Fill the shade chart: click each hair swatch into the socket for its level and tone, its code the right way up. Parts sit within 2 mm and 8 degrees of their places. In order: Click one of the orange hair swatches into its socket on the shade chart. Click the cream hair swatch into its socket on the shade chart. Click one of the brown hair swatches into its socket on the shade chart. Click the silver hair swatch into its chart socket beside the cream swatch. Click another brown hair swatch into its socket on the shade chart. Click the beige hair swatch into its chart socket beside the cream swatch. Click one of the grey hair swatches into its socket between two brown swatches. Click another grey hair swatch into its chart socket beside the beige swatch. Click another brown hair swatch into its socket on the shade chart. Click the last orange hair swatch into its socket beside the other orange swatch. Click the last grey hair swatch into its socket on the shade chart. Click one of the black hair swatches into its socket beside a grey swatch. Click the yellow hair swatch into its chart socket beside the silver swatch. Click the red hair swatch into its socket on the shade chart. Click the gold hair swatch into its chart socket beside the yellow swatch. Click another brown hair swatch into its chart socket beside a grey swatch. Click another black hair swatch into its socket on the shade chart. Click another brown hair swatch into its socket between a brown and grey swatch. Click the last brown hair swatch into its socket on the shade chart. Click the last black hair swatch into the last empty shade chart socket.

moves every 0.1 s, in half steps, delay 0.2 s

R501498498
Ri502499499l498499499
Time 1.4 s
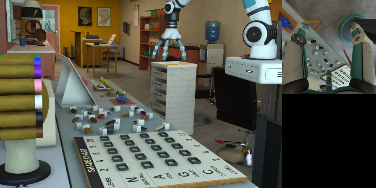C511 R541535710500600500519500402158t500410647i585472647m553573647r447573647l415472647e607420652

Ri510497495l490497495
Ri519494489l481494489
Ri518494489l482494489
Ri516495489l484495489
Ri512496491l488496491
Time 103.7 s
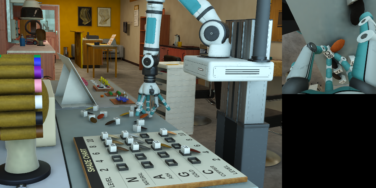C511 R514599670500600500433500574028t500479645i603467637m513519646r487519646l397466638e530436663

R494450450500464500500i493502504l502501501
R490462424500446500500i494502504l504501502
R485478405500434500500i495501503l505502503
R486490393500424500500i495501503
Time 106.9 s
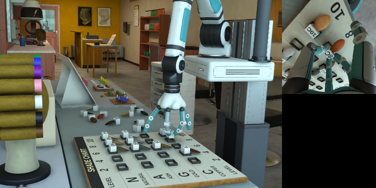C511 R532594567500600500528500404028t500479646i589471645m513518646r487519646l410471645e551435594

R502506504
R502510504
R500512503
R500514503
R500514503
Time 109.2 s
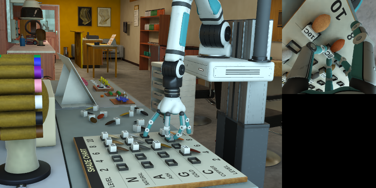C511 R532598567500600500528500404031t500477646i589471645m514519646r486519646l410471645e549438591

R502486504r500500499
R498476509500504500500t500496499m502502499r498503499
R494466518500510500500t500499500m501501500r499501500
R487464540500522500500t500496500i506498497m503503500r497503500l495498497
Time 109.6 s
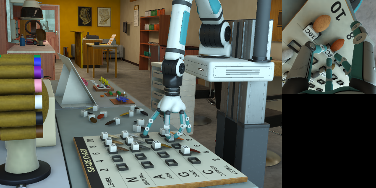C511 R532594568500600500526500403035t500475645i589471645m515521645r485521645l410471645e550436593

R479466560500534500500t500496501i513496493m503503501r498503501l487496492
R469474580500548500500t500495501i513496492r498503501l487496492
R462482595500556500500i513496491m502502501l487496492
R458492604500560500500t500498501i511496492l490496492
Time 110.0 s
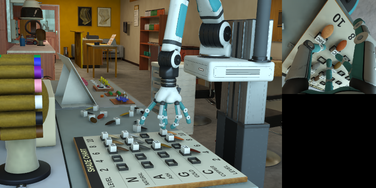C511 R527589579500600500503500400043t500471646i599468640m517524646r483524646l401468640e550430604

R458496607502562501500r499501500l491497493
R459498605502562501500i506498495
R459500605502562501500i504499497
R458500607502562501500l497499497
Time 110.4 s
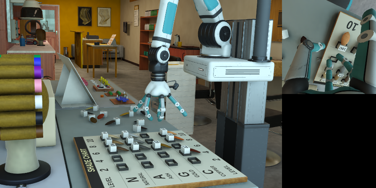C511 R518587601500600500459500409046t500469647i610464632m518525646r482525646l390464632e544427617

R457500605500562500500
R459506602500560500500
R461512596502556501500l498499498
R469522580502546501500l497499497
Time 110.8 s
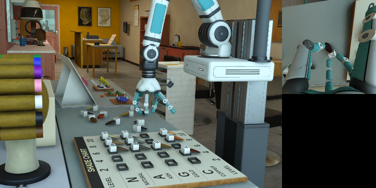C511 R509588623500600499423500436046t500469647i613463629m518525646r482525646l389464631e537428630

R476528560502534501500
R486528537503520500500l499500498
R494524518502510501500
R498516506l498499498
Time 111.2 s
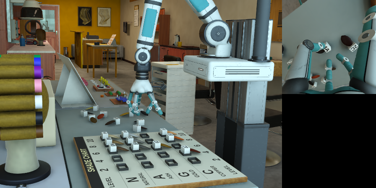C511 R504593636500600500409500459046t500469647i613463629m518525646r482526646l388464630e530432638

R503508502l498499498
hold
Rl498499498
Rl497499497
